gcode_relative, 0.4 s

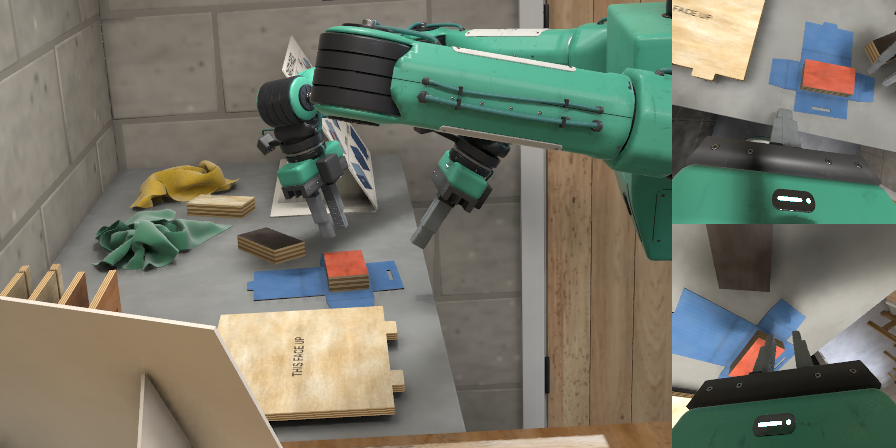R 564 -128 59, -27 -5 -96, -47 -87 18, 25. L 419 21 86, 55 11 -82, 19 -98 0, 0. Base. Camera 322 1517 582, 14 -94 -30, -99 -12 -6

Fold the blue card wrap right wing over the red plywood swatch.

T1 G91 G1 X10.8 Y-35.3 Z-5.3 A1.6 B5.3 C15.8 S0.0
T2 G91 G1 X70.1 Y-19.3 Z-14.0 A0.2 B-0.2 C0.1 S0.0
